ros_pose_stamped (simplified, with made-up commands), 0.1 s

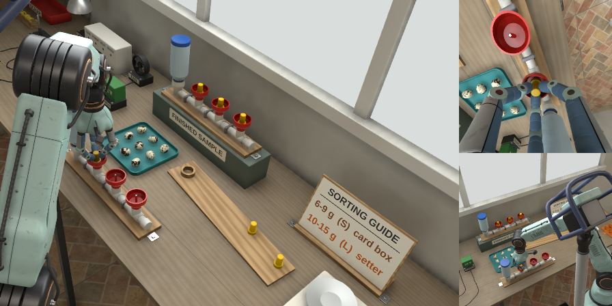R 284 381 101, 1 0 -100, -70 71 0, 12, tips 0 -14 146, 13 7 146, -11 7 146. Base. Camera -85 -510 927, 53 56 -64, 79 -60 12
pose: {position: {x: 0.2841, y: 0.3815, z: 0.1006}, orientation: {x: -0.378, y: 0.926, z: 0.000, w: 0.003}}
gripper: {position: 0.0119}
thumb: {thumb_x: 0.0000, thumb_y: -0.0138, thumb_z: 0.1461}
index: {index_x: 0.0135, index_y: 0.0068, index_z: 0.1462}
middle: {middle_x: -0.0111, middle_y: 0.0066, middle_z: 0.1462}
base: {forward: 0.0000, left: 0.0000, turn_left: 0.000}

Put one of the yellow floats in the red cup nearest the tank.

pose: {position: {x: 0.2841, y: 0.3815, z: 0.1016}, orientation: {x: -0.378, y: 0.926, z: 0.000, w: 0.003}}
gripper: {position: 0.0137}
thumb: {thumb_x: 0.0000, thumb_y: -0.0158, thumb_z: 0.1461}
index: {index_x: 0.0155, index_y: 0.0078, index_z: 0.1462}
middle: {middle_x: -0.0131, middle_y: 0.0076, middle_z: 0.1462}
base: {forward: -0.0001, left: 0.0000, turn_left: 0.000}
